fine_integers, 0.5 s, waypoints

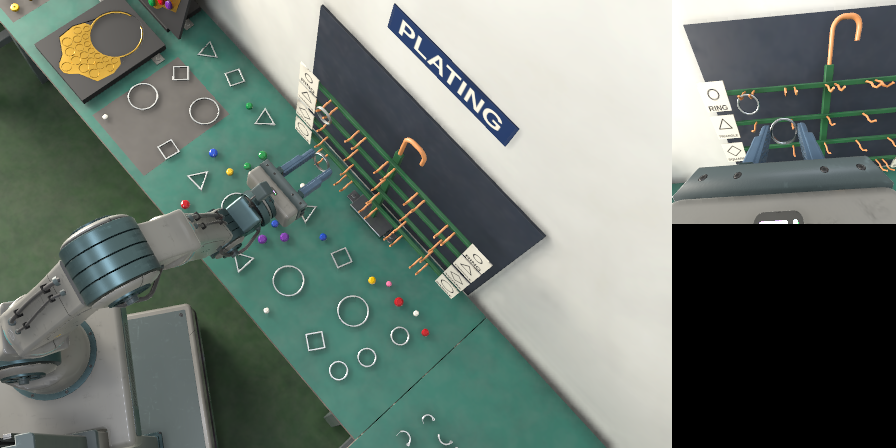R 285 -534 286, 47 -87 -12, -88 -48 1, 38. Base. Camera -181 -359 1485, 28 -15 -95, -21 -97 9
28524,-53411,28606,16772,-9919,14794,3850,0,0,0

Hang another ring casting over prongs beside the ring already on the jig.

27818,-55895,32429,14551,-8510,16711,2750,-12,0,1
